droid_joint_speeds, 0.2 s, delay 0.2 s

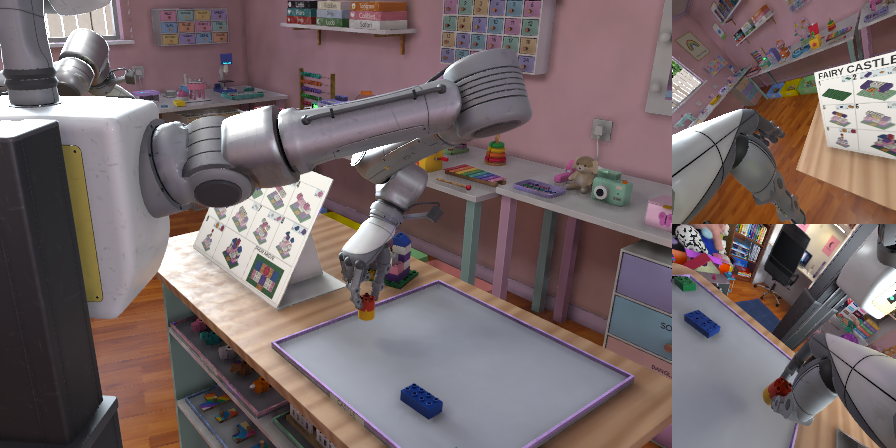R joints 40 106 -65 132 125 -72 -115, 285 -445 98, 0 -1 -100, -75 67 0, 13, tips 15 31 133, 16 71 135, 7 48 68, -11 47 60. L joints 77 55 -56 137 62 -102 92, 551 108 316, 0 0 -100, -100 0 0, 104, tips 9 10 133, 25 -112 135, 6 -113 135, -11 -113 131. Torso joints 715. Base. Camera -726 -490 634, 93 10 -36, 10 -99 0

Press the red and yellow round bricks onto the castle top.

[0.16, -0.16, 0.16, -0.46, 0.26, -0.05, 0.47, 1.00, 0.000, 0.000, 0.000, 0.000, 0.000, 0.000, 0.000, 0.000, 0.000, 0.000, 0.000, 0.000, 0.00, 0.01, 0.00, 0.01, 0.00, 0.00, 0.00, 0.00, 0.000, 0.000, 0.000, 0.000, 0.000, 0.000, 0.000, 0.000, 0.000, 0.000, 0.000, 0.000, 0.000, 0.000, 0.000, 0.00]
